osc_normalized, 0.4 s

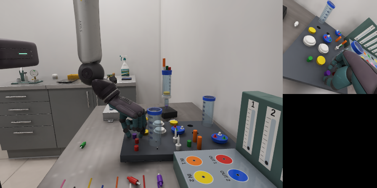R 473 142 38, 5 0 -100, 100 0 5, 12, tips 15 28 124, 15 66 125, 7 44 74, -10 40 66, -21 39 59. Base. Camera 594 -337 290, -19 95 -23, 98 19 -3

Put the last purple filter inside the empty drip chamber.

[-0.001, 0.004, 0.001, 0.000, 0.000, 0.000, 0.93, -0.001, 0.032, 0.000, 0.003, -0.028, 0.001, 0.000, 0.000, 0.000, 0.002, 0.004, 0.003, -0.002, -0.006, 0.000, 0.000, 0.000, 0.000]
